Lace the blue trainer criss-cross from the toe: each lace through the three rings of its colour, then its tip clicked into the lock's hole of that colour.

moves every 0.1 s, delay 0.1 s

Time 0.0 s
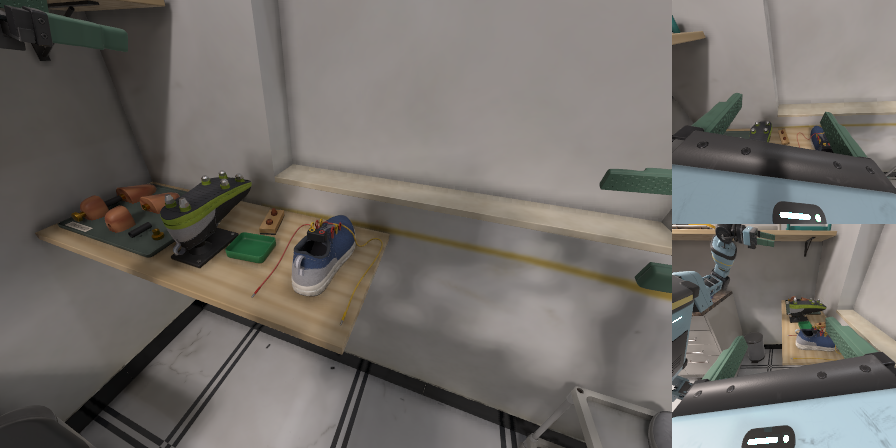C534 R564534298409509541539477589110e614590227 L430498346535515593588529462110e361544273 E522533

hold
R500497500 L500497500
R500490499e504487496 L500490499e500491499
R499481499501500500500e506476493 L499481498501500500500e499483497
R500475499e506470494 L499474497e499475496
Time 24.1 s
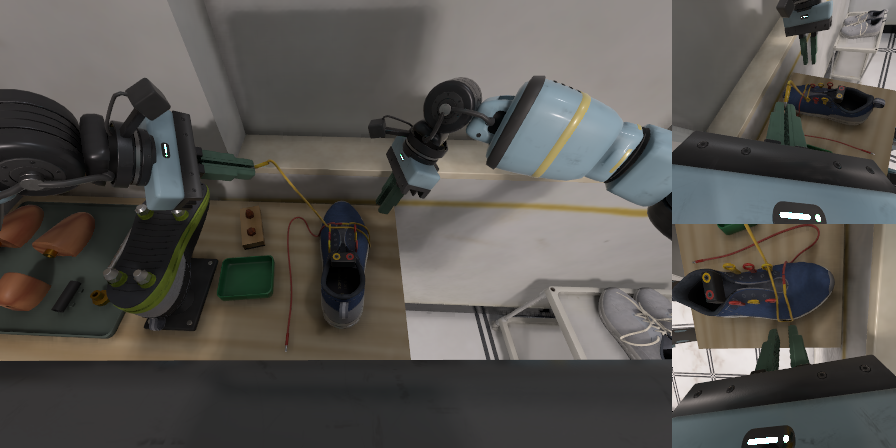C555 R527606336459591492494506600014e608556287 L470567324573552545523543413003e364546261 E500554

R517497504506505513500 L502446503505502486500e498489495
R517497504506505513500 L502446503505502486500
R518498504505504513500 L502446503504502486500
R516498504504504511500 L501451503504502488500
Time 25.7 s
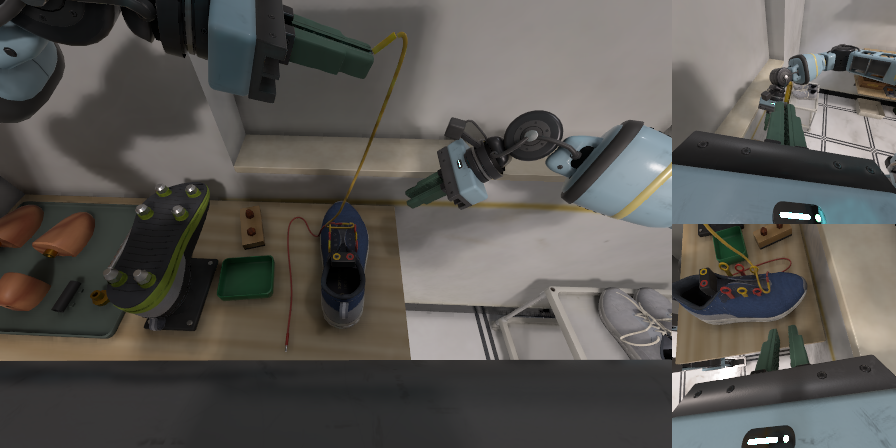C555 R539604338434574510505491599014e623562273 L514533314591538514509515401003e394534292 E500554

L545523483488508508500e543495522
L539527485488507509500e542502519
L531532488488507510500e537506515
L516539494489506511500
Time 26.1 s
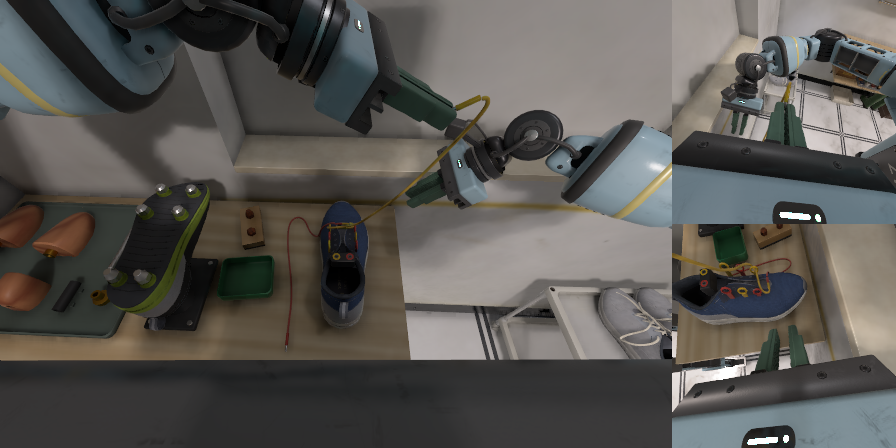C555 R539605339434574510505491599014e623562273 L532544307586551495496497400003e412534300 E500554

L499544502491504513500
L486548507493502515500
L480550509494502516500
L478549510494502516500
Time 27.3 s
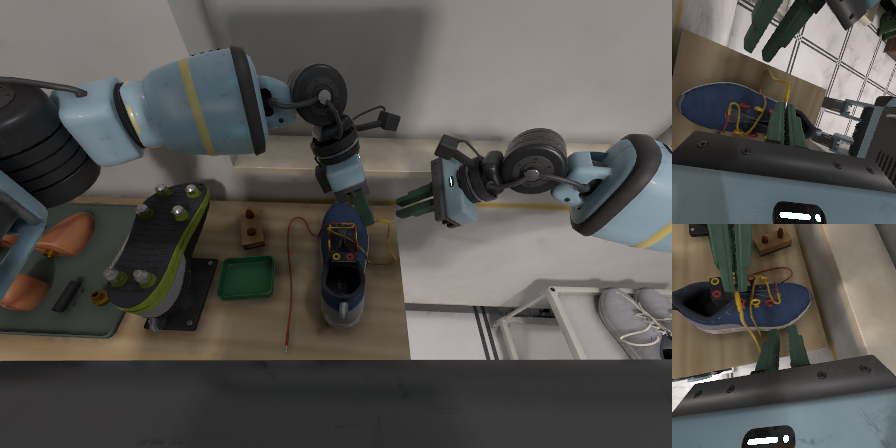C555 R530601328437572529512472595014e628559268 L514600319534589470505467406003e426544303 E500554

R484492481509504500500 L496507503500500503500
R490496488506502500500
hold
hold
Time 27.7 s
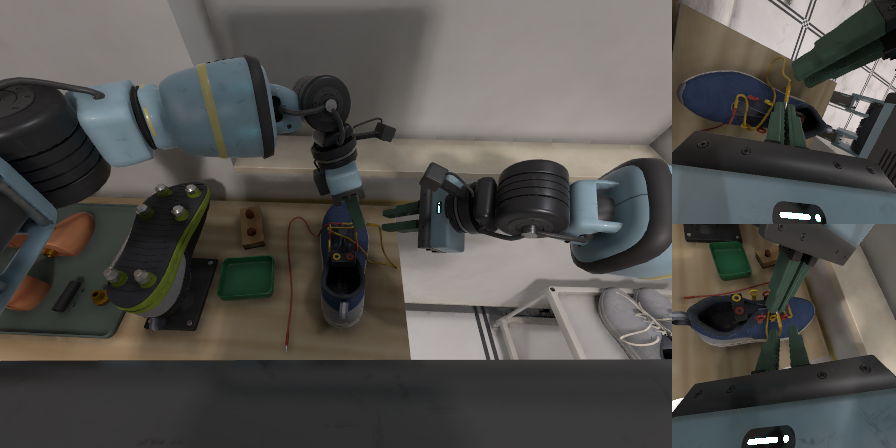C555 R524599321439568540515460590014e628561268 L512603320530591470506467406003e427544304 E500554

hold
R500500500
hold
hold
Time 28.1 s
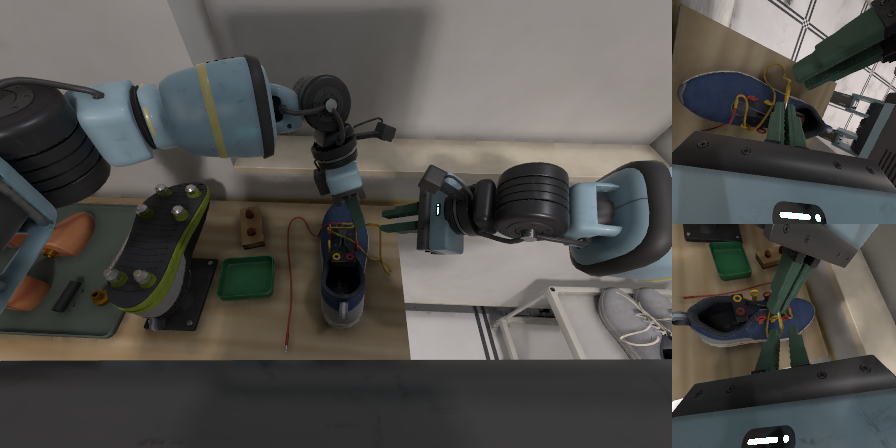C555 R524599321439568540515460591014e628561268 L512603320530591470506467406003e427544303 E500554

hold
hold
hold
hold
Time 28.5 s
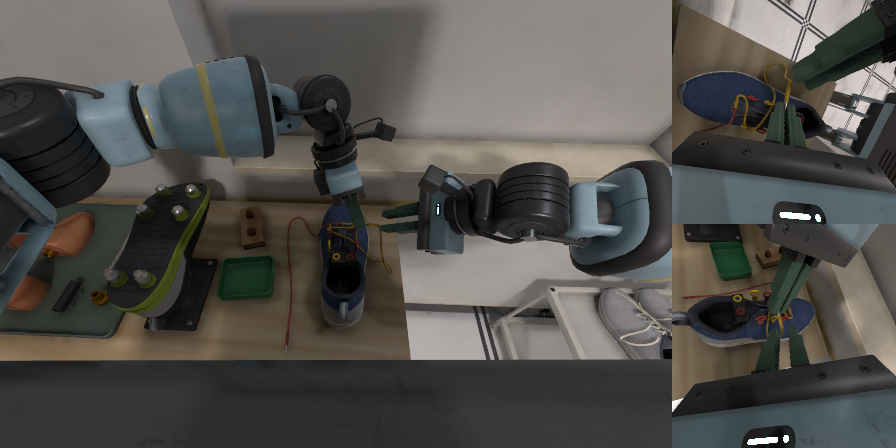C555 R524599321439568540515460591014e628561268 L512603320530591470506467406003e427544303 E500554

hold
hold
hold
hold
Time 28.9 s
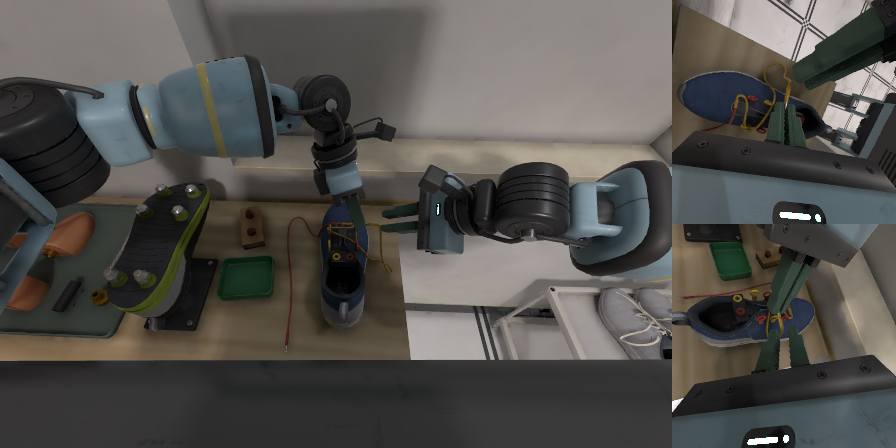C555 R524599321439568540515460591014e628561268 L512603320530591470506467406003e427544303 E500554

R499501500
R497503501
R495506502501500499500
R494507503
R494507503501500499500
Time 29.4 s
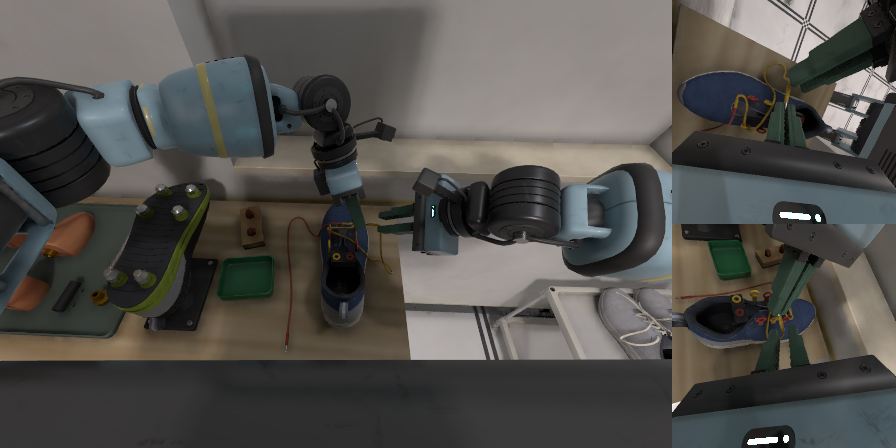C555 R522601322440569541514459590014e626562269 L512603320530591470506467406003e427544303 E500554

R495507502
R496506501500499499500
R497504501
hold
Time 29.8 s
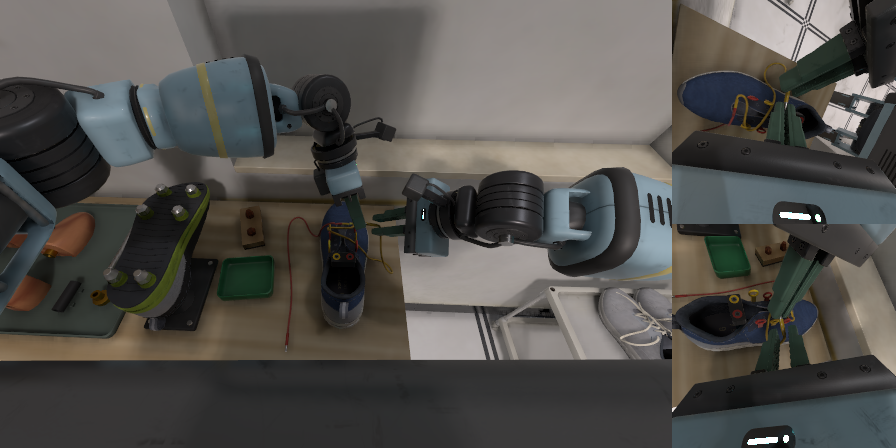C555 R520603322440569540513459590014e624564271 L512603320530591470506467406003e427544303 E500554

hold
R500500500501500500486
hold
hold
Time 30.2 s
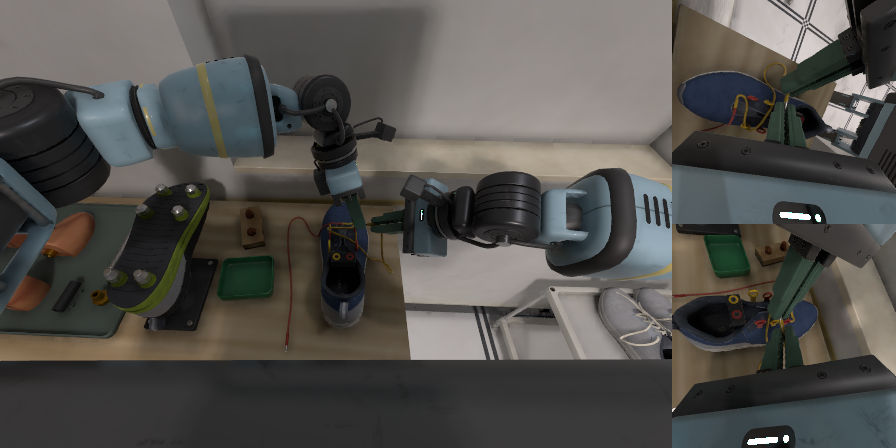C555 R520604322440569541513458590004e624564271 L512603320530591470506467406003e427544303 E500554

hold
hold
hold
hold
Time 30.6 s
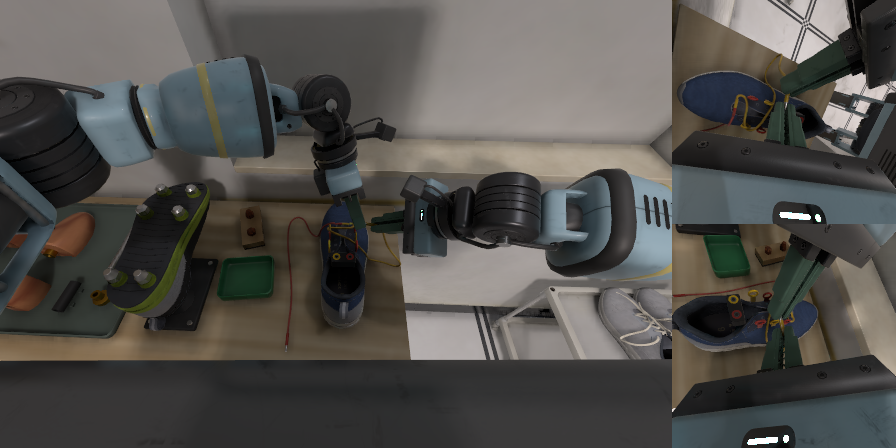C555 R520604322440569541513458590004e624564271 L512603320530591470506467406003e427544303 E500554

hold
hold
L500500501500500500510
hold
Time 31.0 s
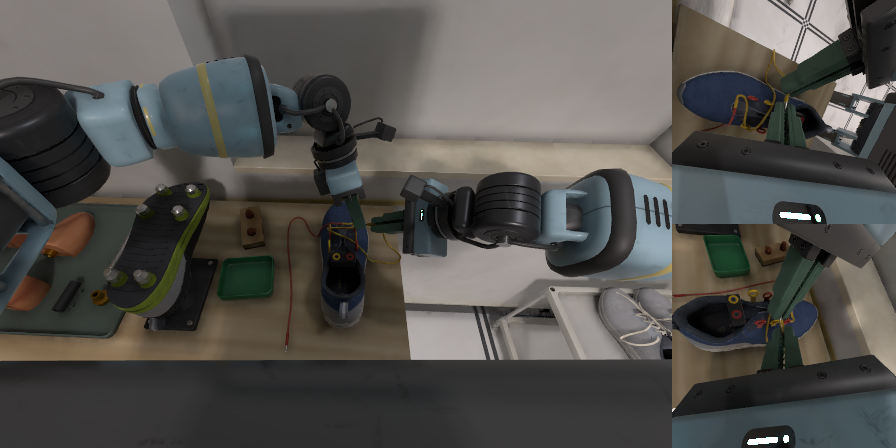C555 R520604322440569541513458590004e624564271 L512603320530591470506467406012e427544303 E500554

hold
L500500499
R501500500 L499497501
R504501500 L497493504
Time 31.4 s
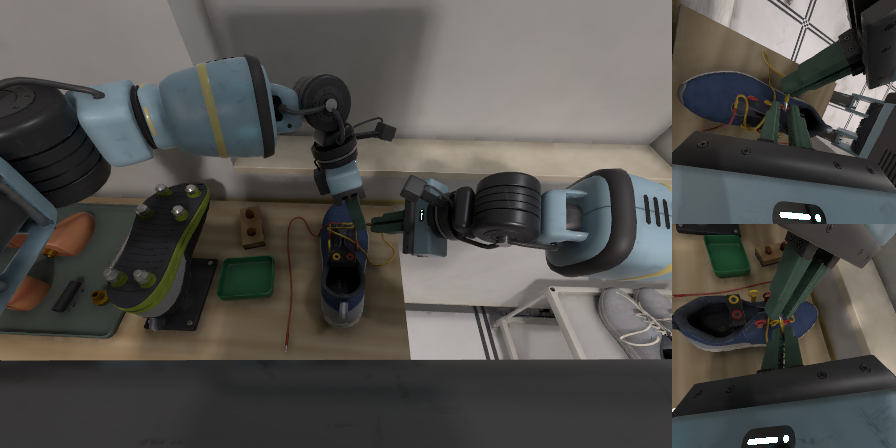C555 R520604322440569541513458590004e624564271 L512602320530591470506467406013e427544303 E500554

R506504501 L496494504499502504500
R507507501500501499500 L496499503497504511500
R506511502501501499500 L497504503495506516500
R502514502502501499500 L496506503495506517500
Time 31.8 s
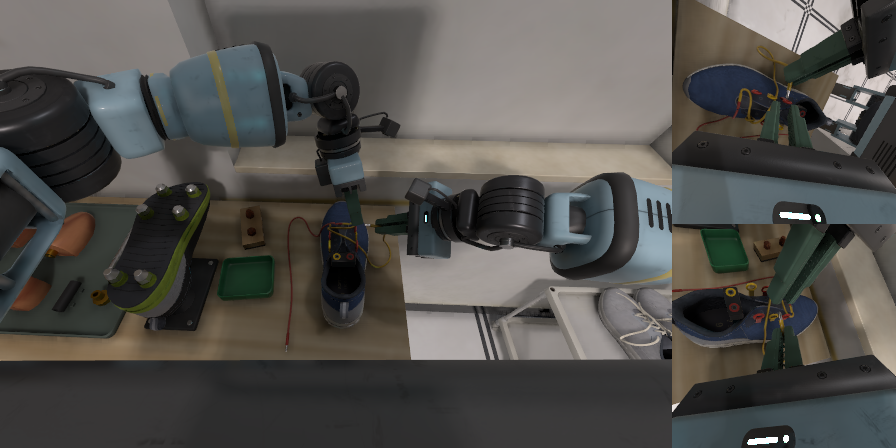C555 R523606323441569542513457589004e626565269 L510602322515592465506464407013e435542304 E500554

R498516502502501498500 L496507503495506517500
R496515502502501498500 L495507503495507517500
R496513501e496505503 L496508502495506515500
R497510501 L497510502496505513500
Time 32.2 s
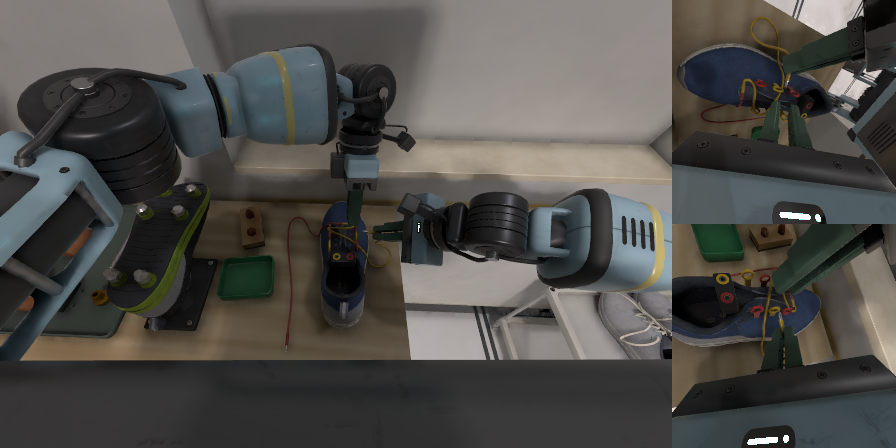C555 R522613323443569544513455588004e624568270 L508605323489590458507458409013e452543303 E500554

R497507501 L498511502498504509500
R497506500 L499511502
R498504500 L499509501500500501500
hold
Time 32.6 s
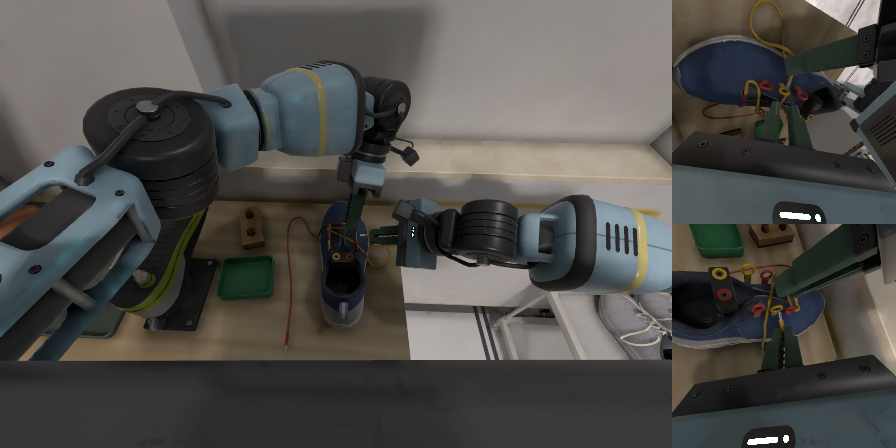C555 R521615324443569544513455588004e623570270 L508609324480588457507457410013e459546301 E500554

hold
hold
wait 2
R499501500501500500500 L500501500
R499502499501499500500 L500502499
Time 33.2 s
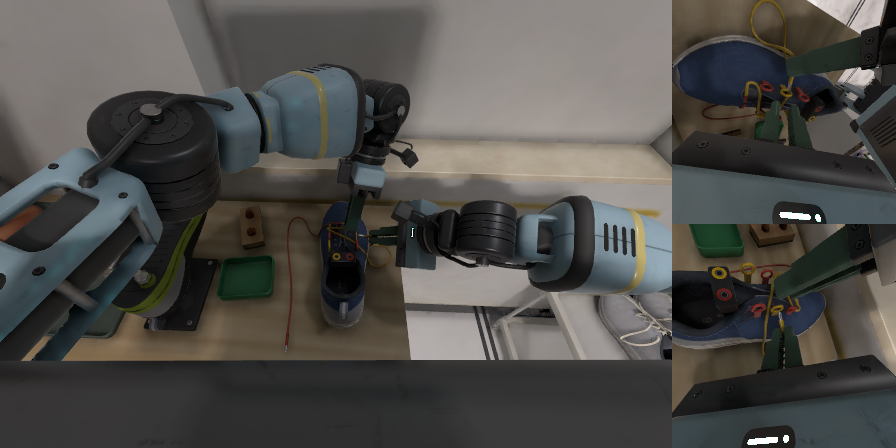C555 R521616324443569544513455588004e622570270 L508609324480588457507457410013e459546301 E500554

L500503498
R500501500 L499504498
R498500501 L499505498
R496499500 L499504498
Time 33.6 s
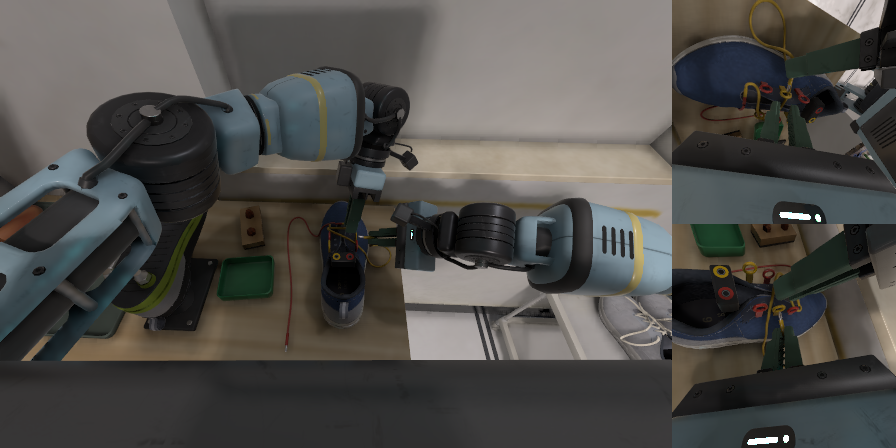C555 R520616324443569544513454588004e622570270 L508611323480588457507457410013e458547301 E500554

R495499500 L500504498
R494498500 L500504498
R493498500 L500505498
R493498500 L499504498
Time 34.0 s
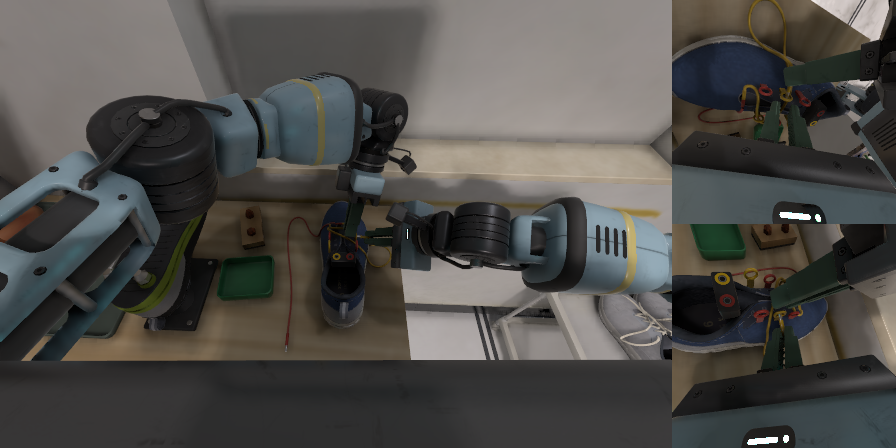C555 R518616324443569544513454588004e620571272 L508613322480588457507457410013e458548301 E500554

R494499500 L499503498
R496499500 L499502499
R498500500
R499500500 L500501500
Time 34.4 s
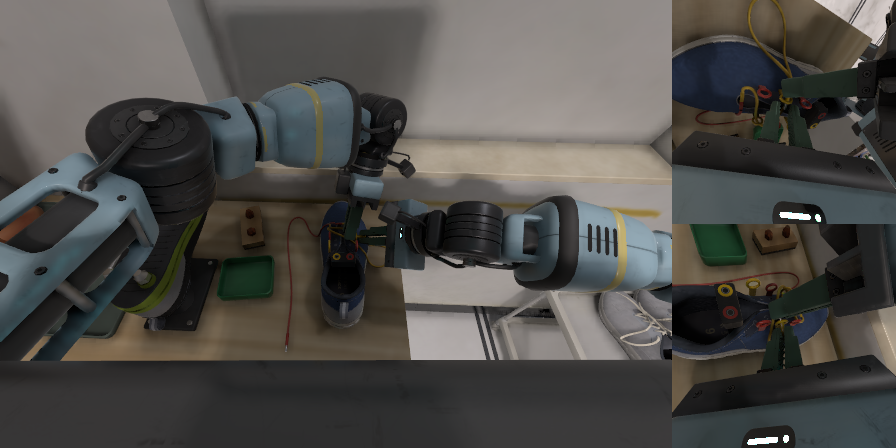C555 R516615324443569544513454588004e619572273 L507614322480588457507457410013e457548301 E500554

hold
L500500500500500500487
hold
hold
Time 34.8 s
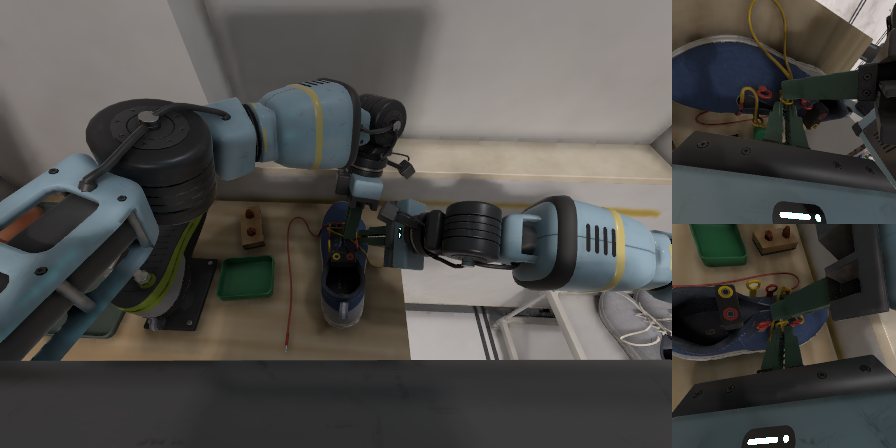C555 R516615324443569544513454588004e619572273 L507614322480588457507457410003e457548301 E500554

hold
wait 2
R500500500500500500510
hold
hold
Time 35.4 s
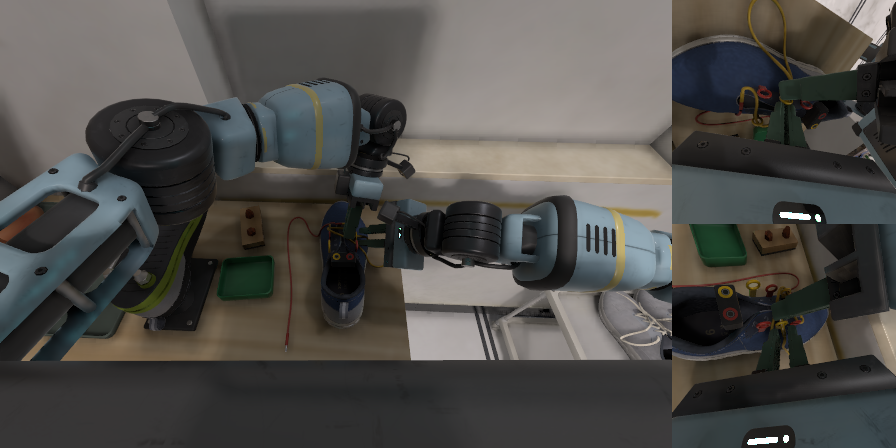C555 R516615324443569544513454588014e619572273 L507614322480588457507457410003e457548301 E500554

hold
R502499499 L499500500
R504496497 L496499500
R504489496501500498500 L491498500
R502483496503501495500 L487497501
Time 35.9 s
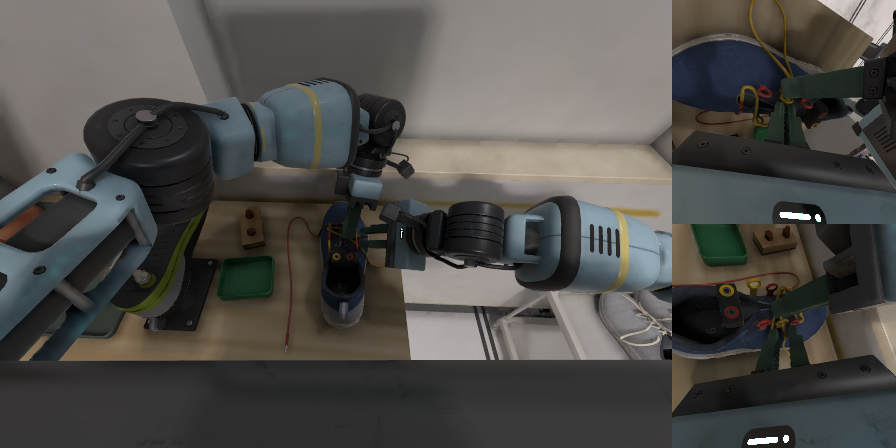C555 R517614323443569544512454588014e620571273 L506614322480588457507457410003e455548302 E500554

R498480497504502492500 L485494501
R493480498504502490500e485489519 L485490500
R487483498503502492500e479490522 L486487500
R481491499 L487488500500500497500
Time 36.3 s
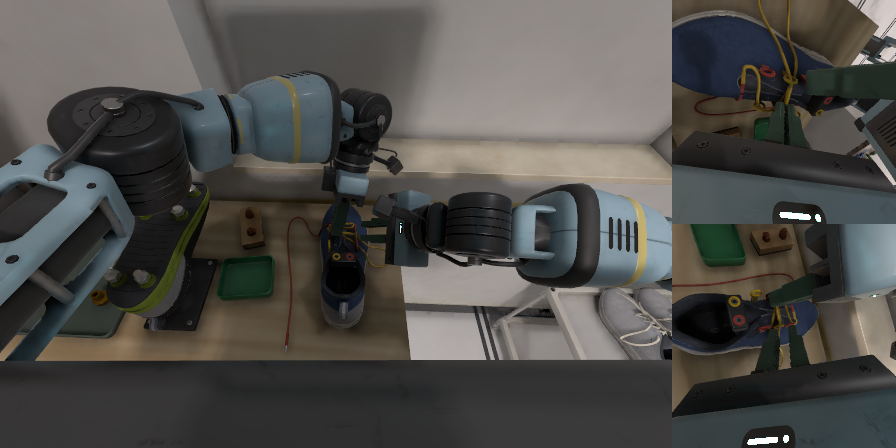C555 R515605322453573550509448585014e615567279 L500610322480588457507457410003e447545303 E500554

R480497499500500499500 L489492500500500494500
R483499500 L492496500501500492500
R490500500 L496499500501500493500
R496501500
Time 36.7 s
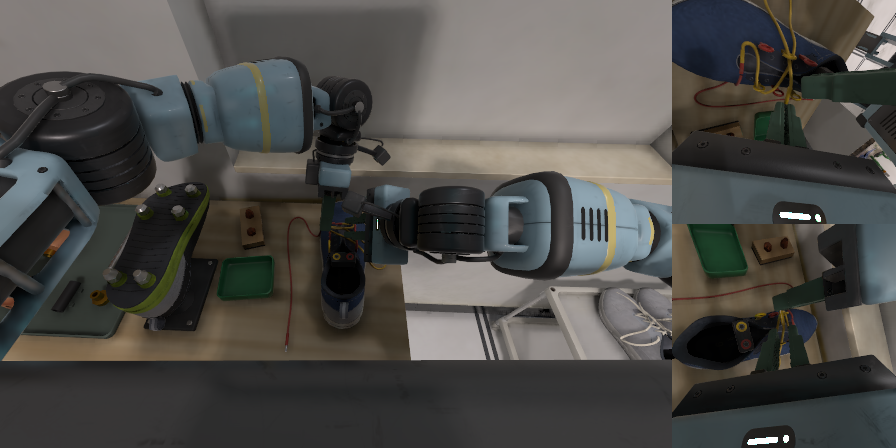C555 R507604322454574550508448585014e608568284 L495607322488590458503458409003e438543304 E500554

hold
hold
hold
hold
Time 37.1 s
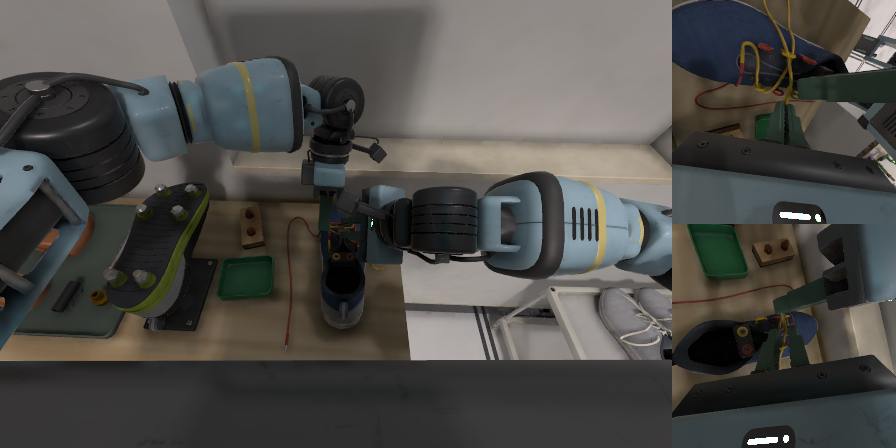C555 R507604321454574550508448585014e608568284 L495607322490590458503458409003e438543304 E500554

R498501502
R497504503
R495507505
R494508506
R495507505500499501500
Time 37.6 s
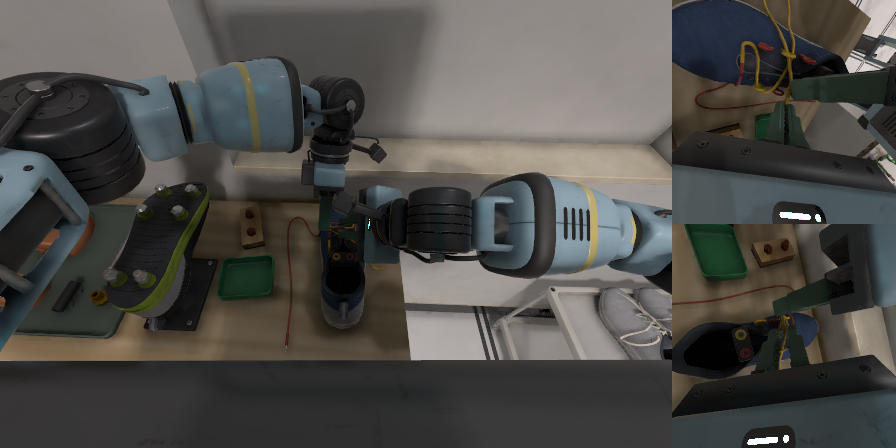C555 R505606323454574550508448585014e606570285 L495607322490590458503458409003e438543304 E500554

R497505503
R499502502
hold
hold
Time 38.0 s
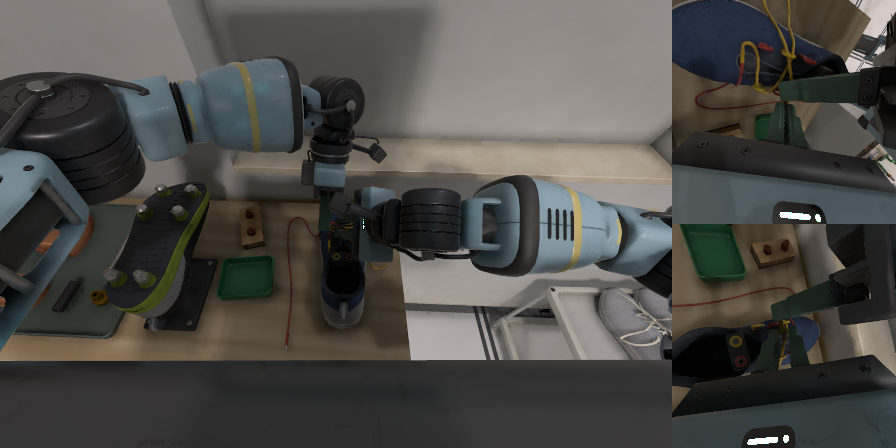C555 R504608325453573549508448585014e605570285 L495607322490590458503458409003e438543304 E500554

R500500500500500500486
hold
hold
hold
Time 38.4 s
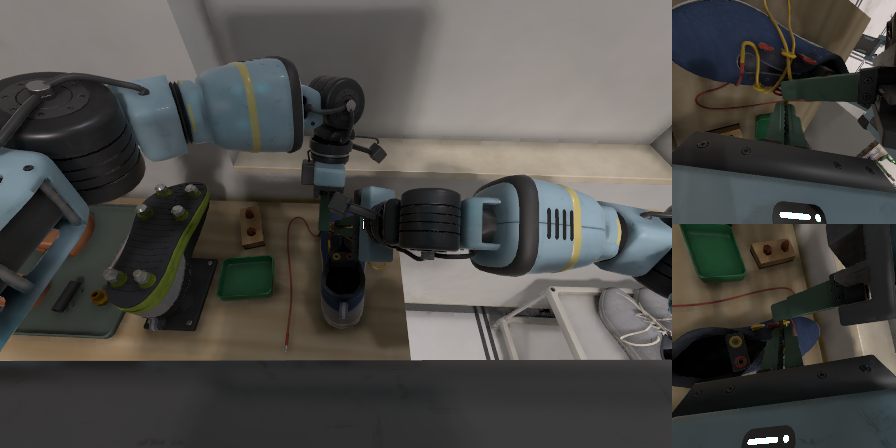C555 R504608325453573549508448585004e605570285 L495607322490590458503458409003e438543304 E500554

hold
hold
L500500500500500500511
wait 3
L499500500501500498500
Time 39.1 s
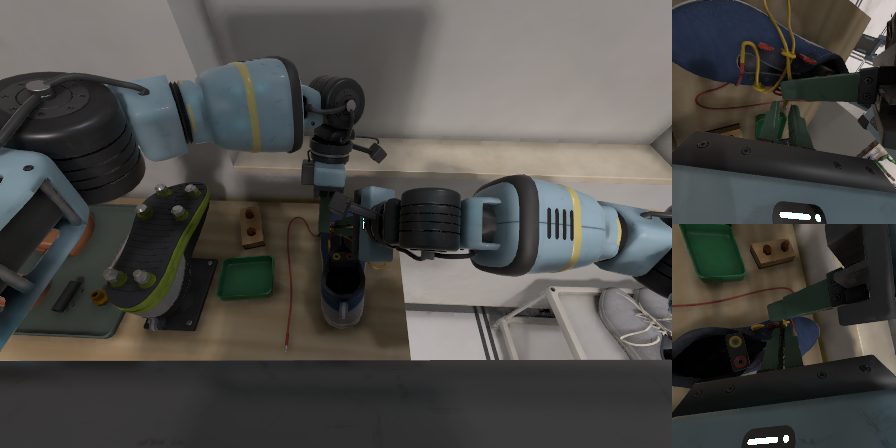C555 R504608325453573550508448585004e605570285 L495607322490590458503458409014e438543304 E500554

L497500500502499495500
R500501500499500499500 L495500500503498490500
R500501499496500498500 L493500500505497486500
R501501498492499497500 L492499499506496484500
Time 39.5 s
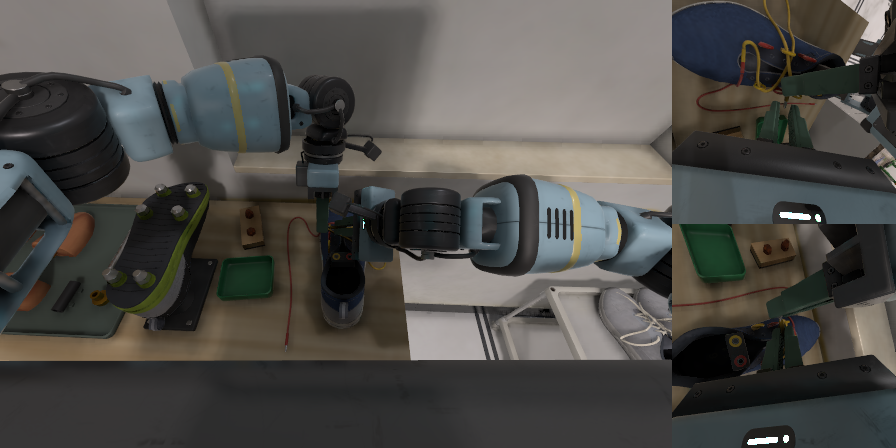C555 R504608324454574548507449586004e605570286 L494608322501592461500461408014e426544303 E500554

R502501497489499496500 L492499499506496483500e457502491
R503501496487499495500 L492499499506496483500
R503501496487498494500 L492499499506496483500
R503501496487498494500 L492499500506496483500
